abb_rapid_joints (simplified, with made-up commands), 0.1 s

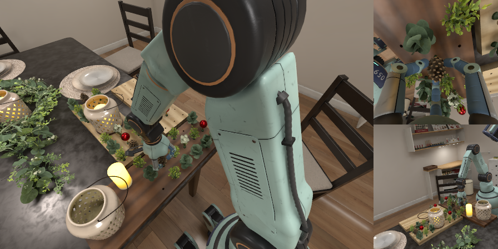R joints -5 11 127 -9 33 63, 339 15 82, -3 -7 -100, 64 -76 4, 34, tips 0 -24 146, 23 13 146, -22 13 146. Torso joints 191. Base. Head -42 50. Camera 35 158 676, 48 -43 -76, -67 -74 0
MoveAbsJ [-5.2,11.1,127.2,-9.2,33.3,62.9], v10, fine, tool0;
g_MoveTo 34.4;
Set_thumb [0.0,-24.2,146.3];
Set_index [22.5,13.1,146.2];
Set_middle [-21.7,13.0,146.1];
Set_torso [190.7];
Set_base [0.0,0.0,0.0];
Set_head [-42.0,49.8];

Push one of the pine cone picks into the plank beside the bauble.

MoveAbsJ [-5.2,9.5,126.9,-8.8,35.2,62.4], v80, fine, tool0;
g_MoveTo 19.8;
Set_thumb [0.0,-15.2,143.0];
Set_index [12.1,7.3,141.7];
Set_middle [-10.7,5.4,140.9];
Set_base [-0.2,0.2,0.0];
